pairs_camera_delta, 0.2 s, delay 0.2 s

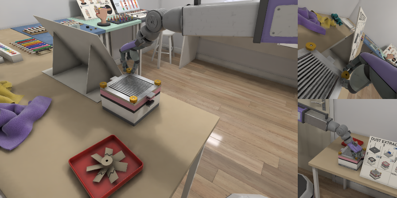R -80 -122 742, -4 81 58, -84 -34 42, 17, tips 15 31 122, 24 63 123, 6 63 123, -8 31 76, -18 32 67. Base. Camera 1216, 5 -81 -58

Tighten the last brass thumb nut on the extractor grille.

position x=-1 y=+0 z=+0 rotation rx=-1.7 ry=+33.1 rz=+23.4 grip=-15 thumb thumb_x=+2 thumb_y=+19 thumb_z=-7 index index_x=-1 index_y=-10 index_z=-2 middle middle_x=+0 middle_y=-9 middle_z=-3 ring ring_x=+0 ring_y=-2 ring_z=-6 little little_x=+2 little_y=-1 little_z=-6
